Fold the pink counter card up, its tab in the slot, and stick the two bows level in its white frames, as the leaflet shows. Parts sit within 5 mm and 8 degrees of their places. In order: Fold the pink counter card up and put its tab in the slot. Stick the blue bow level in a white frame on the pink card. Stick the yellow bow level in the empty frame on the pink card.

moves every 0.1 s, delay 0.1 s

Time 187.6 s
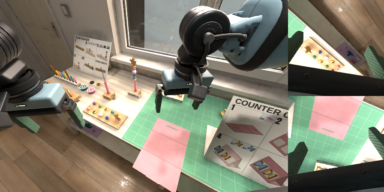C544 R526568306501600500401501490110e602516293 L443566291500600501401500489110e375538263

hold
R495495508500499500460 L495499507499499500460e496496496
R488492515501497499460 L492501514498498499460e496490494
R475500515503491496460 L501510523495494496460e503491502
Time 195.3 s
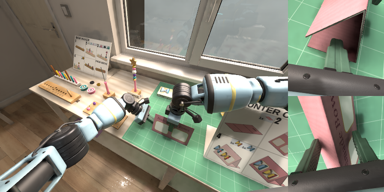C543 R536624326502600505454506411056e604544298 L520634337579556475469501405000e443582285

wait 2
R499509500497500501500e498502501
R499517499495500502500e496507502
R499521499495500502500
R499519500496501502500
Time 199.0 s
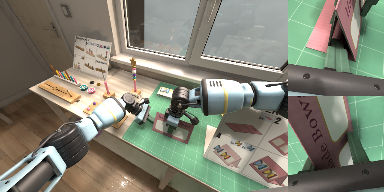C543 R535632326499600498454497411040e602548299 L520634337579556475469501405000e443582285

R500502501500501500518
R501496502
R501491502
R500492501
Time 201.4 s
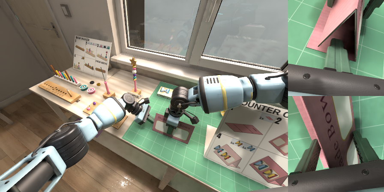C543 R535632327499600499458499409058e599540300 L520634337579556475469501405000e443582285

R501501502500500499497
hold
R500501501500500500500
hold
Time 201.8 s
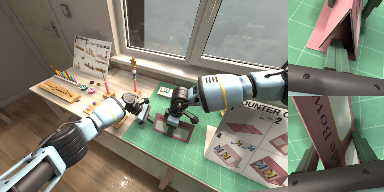C543 R535632327500600499458499409056e598539301 L520634337579556475469501405000e443582285

hold
R500491502503501499500 L498513500
R499482501505501498497 L498515500
R499480501504500498500
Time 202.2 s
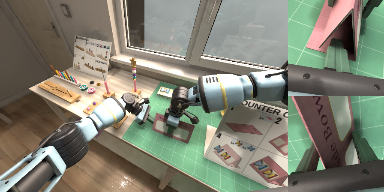C543 R535631327500600500457500410056e598538300 L520634337579556475469501405000e444582285

R500485502502500498497
R500492503
R500498502500500500497
R501502503
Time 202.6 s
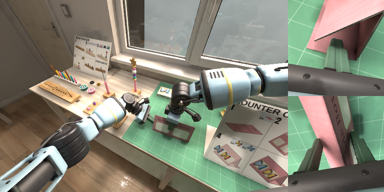C543 R535624327502600505457506410050e599533300 L520634338579556475469502405000e444582285

R502503505500500500497
R502505505
R501507503500500500497
R501506502
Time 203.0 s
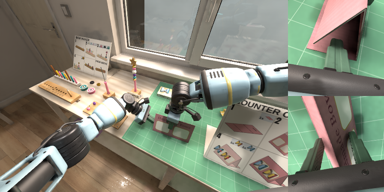C543 R536625328502600505457505410045e599534300 L520634338579556475469502405000e444582285

R501504501500500500497
hold
R501502501500501500497
hold
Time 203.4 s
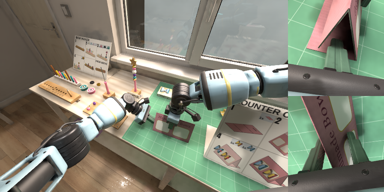C543 R536626328502600505458506410040e599535300 L520634338579556475469502405000e444582285

R501501502500500500497
hold
R501501502500500499497
hold
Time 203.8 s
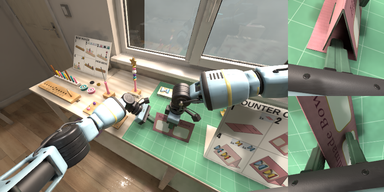C543 R536626328501600505457505410035e599535300 L520634338579556475469502405000e444582285

hold
R501502504
R502503505
R502504506
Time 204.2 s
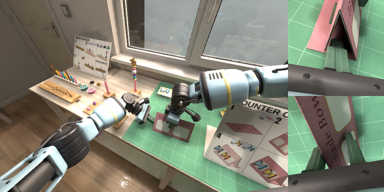C543 R536626328502600505457505410033e599535300 L520634338579556475469502405000e444582285

R503504507500500500505
R502504506
R502504505501501499500
R501503502501501499496
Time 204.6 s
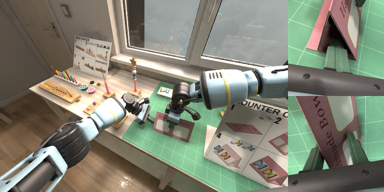C543 R536627330501600504458504410038e599536300 L520634338579556475469502405000e444582285

hold
hold
R501503503
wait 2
R501503503500500500497
hold
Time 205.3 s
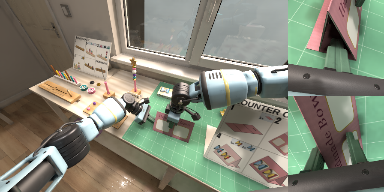C543 R536627330502600505457505410036e599536300 L520634338579556475469502405000e444582285

R500502502
R500502502501500500497
hold
R500502503501501499497
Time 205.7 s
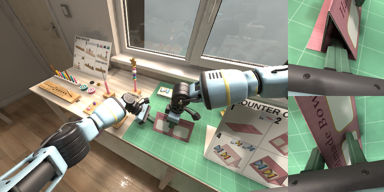C543 R536626330501600504458505410035e599535300 L520634338579556475469502405000e444582285

R500503503
R501504503501501500497
R501506503
R501507504
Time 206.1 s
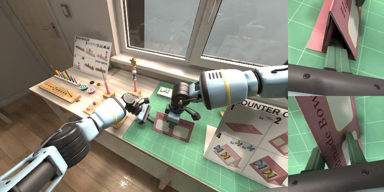C543 R536626330502600504458505410034e599535300 L520634338579556475469502405000e444582285

R501507504501501499500
hold
R501507503
hold
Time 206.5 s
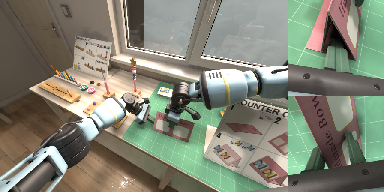C543 R536627330501600504458504409034e599536300 L520634338579556475469502405000e444582285

hold
R501508503502501499497
R501510504
R501511504
R501512504
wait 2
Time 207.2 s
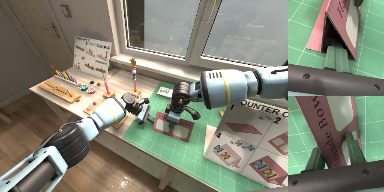C543 R536627330500600503458503409034e599536301 L520634338579556476469502405000e444582285

R501513503
R501514503
hold
R501513503
R501509503
R501503502502501498522
R501499502
R500495502e498492500
R499495502e498493500
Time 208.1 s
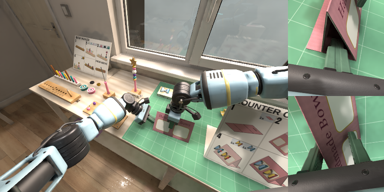C543 R537626330501600503458504409050e599536300 L520634338579555475469501405000e444582285

R500498502e499497500
Re500500500
hold
hold
hold
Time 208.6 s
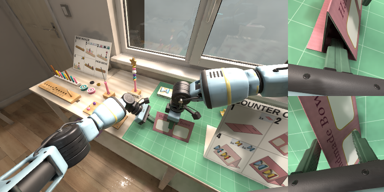C543 R536625330502600505457505410056e599535300 L520634338579556475469502405000e445582285

R501501500 L498515498
R503501499500501500500 L500515496 B502501501
R506501497 L503515494 B504503503
R508502495 L506515493500501503500 B506504504
R510502492499501500500 L508515491 B508505506
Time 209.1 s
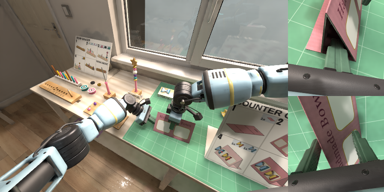C543 R538625329502600505457506410056e600534299 L522634337579556475469502405000e444582284

R513501491 L510515489500501504500 B510506507
R515501490500502500500 L512515488500501504500 B511507508
R515502488 L513515487500502503500 B512508508
R516502486500502500500 L514515485 B513508509
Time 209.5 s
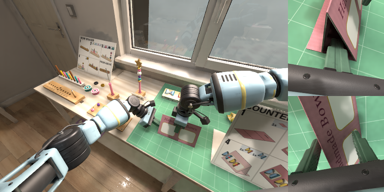C543 R544625324502600505455506411056e607534295 L528634332579556474467502406000e445584283

R517501487e514495490 L514515485500502504500 B513508509
R517501487499502500500e516496489 L514515485 B513509509
R516501487 L515515485500502504500e506503498 B512509509
R515502487499502500500 L513515485e507502498 B512508508
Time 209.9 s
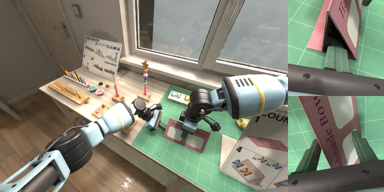C543 R551625317502600505452505412056e614532290 L535634326578556471465501406000e447585282

R514501488 L512515487500501503500 B511507508
R513502489500501500500 L510514488500501503500 B510506507
R511501492500501500500 L508514490 B508505506
R508500494 L506514492500501504500 B506504504
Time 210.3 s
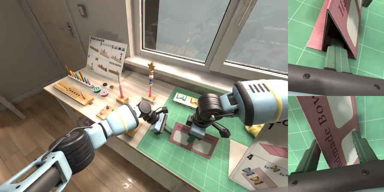C543 R557625312502600505451505413056e620533286 L541634321578555470463501407000e449586282

R506501495 L503514494 B504503503
L500514496
hold
L498514498
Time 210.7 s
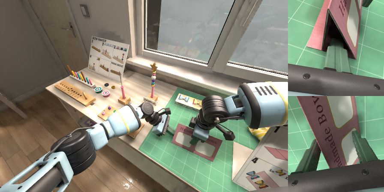C543 R559625310502600505450505413056e622533284 L543634320577556469462501407000e450586282

hold
hold
hold
R502491501500501500522e507501494 L500504501500500501500
R503481501500504500500e509502491 L500508501500500502500
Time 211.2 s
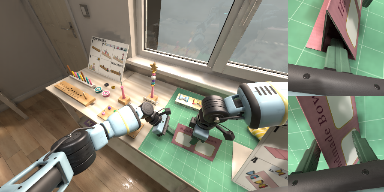C543 R559625311502600505450505413056e622533284 L543634320577556469462501407000e450586282

R505474504500510501500 L501512500500501503500
R506471509500516501500 L499515499501501504500
R506473517500519501500
R505479524500519501500
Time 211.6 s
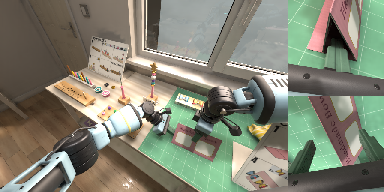C543 R561615312502600505439505421078e626532280 L544634320577556468461501408000e451585282

R505486529500519501500
R505492532500519501500
R505497534500519501500
R504501535501520501500e487497512
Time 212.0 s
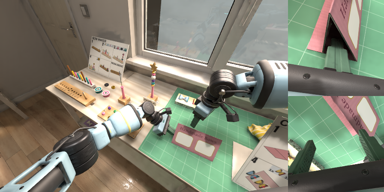C543 R563607324502600505419504442078e624530281 L544634320577556468461501408000e451585282

R503504535501520501500
R503506535501519501500
R502509534500519501500
R502510534500519501500
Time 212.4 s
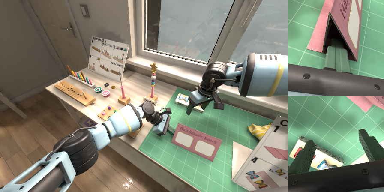C543 R564609338502600505405504468078e618530287 L544634320577555468461501408000e452585282

R502510533501519501500
R502511533501519501500
R502512533501519501500
R502512533501519501500
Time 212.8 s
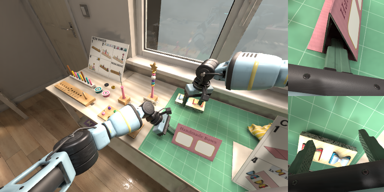C543 R564613352502600504400502497078e611534293 L544634320577555468461501408000e452585282

R501511533501519501500e475507515
R501509533500519501500e473508514
R501502534501519501500
R502498532501519501500
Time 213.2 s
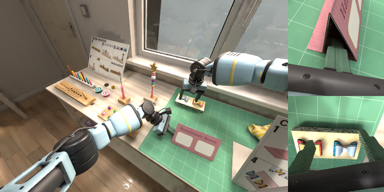C543 R565617366502600504403501525078e600538300 L544634320577555468461501408000e452585282

R502498526501515500500
R501501518500510500500
R501501510
R501502504500501500500
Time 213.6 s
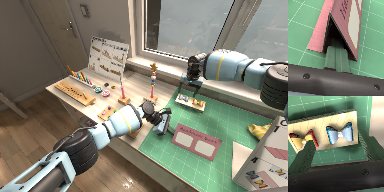C543 R565616377502600504411500546078e589542304 L544634320577555468461501408000e452585282

hold
hold
hold
hold
R501501502
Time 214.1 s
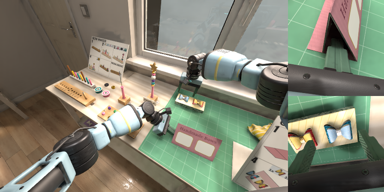C543 R565616377502600504412500547078e589542304 L544634320577555468461501408000e452585282

hold
hold
hold
R501509504500501500500
R501516508
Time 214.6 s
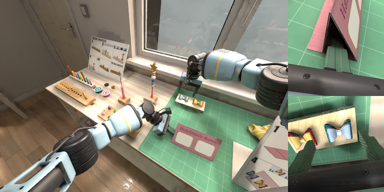C543 R565616377502600504412500547078e588542304 L544634320577555468461501408000e452585282

R501524511
R502528511500501500500
R501528508
R500523505
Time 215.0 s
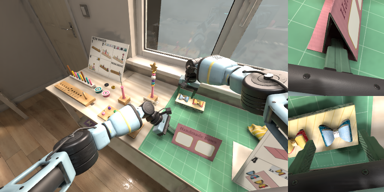C543 R566625381502600504413500549078e581550306 L544634320577555468461501408000e452585282

R500514502
hold
hold
hold
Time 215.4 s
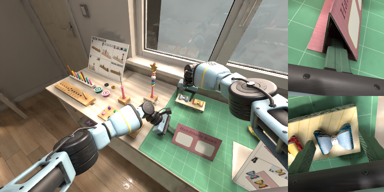C543 R566631382502600504413500549078e576556306 L544634320577555468461501408000e451585282

hold
R501501501500500500479
hold
hold
hold
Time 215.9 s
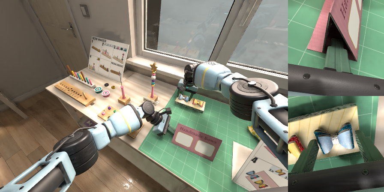C543 R566631382503600504413500549061e577555306 L544634320577555468461501408000e452585282

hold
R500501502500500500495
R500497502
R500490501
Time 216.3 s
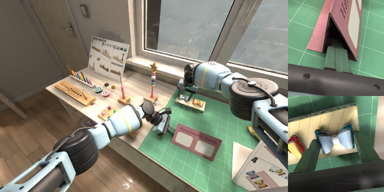C543 R566631382502600505413500549060e577555306 L544634320577555468461501408000e452585282

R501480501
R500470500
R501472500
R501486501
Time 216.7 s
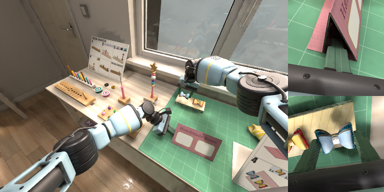C543 R566623382503600505413500549061e581549306 L544634320577555468461501408000e451585282

R500499501
hold
hold
R501499493
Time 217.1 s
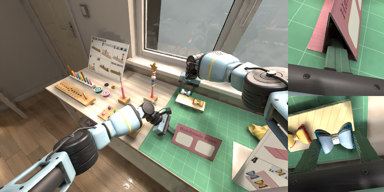C543 R566619382503600505413500549060e582547306 L544634320577555468461501408000e452585282

R501497483502500499500
R500494478504500498500
R497493475506500497500e534474486
R495494475506500497500e527476487
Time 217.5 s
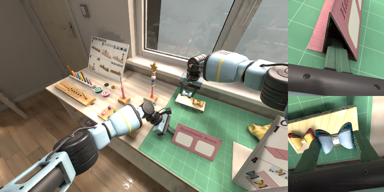C543 R566617376505600508413500549060e593541303 L544634320577555468461501408000e451585282

R493493471507499496500
R491491465509499495500
R489488460511500494500e524483484
R488488458512500493500e520490486
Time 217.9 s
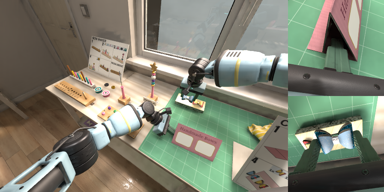C543 R563613362511597521412500548060e604530296 L544634320577555468461501408000e451585282

R487487457513500493500e513489489
R485487457513500493500
R484489457512500493500
R483491457512500493500
